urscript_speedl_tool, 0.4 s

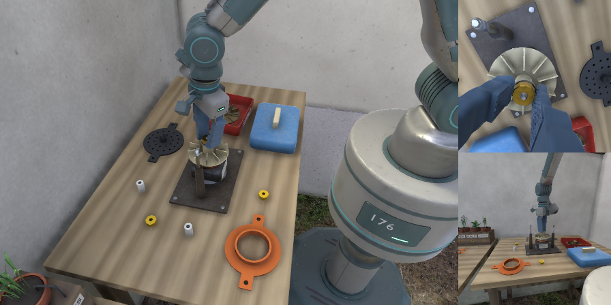R -60 481 564, -6 99 8, -61 -10 78, 26. Base. Camera 620, 0 69 72, 100 0 0

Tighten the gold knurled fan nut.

speedl(in_tool([-0.009, -0.001, 0.000, 0.00, -0.08, 0.74]), a=5)
rq_move(254)
set_base([0.000, 0.000, 0.000])
